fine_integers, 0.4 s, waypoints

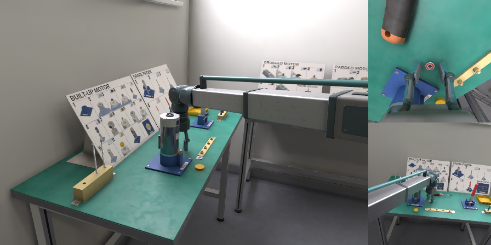R 812 -425 18, 0 0 -100, -78 -62 0, 42. Base. Camera 452 498 500, 33 -88 -35, -93 -35 2
81212,-42476,1797,-28284,13654,-15,4182,0,0,0

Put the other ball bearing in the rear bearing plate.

81160,-42482,1802,-28283,13654,-12,1178,-2,0,1
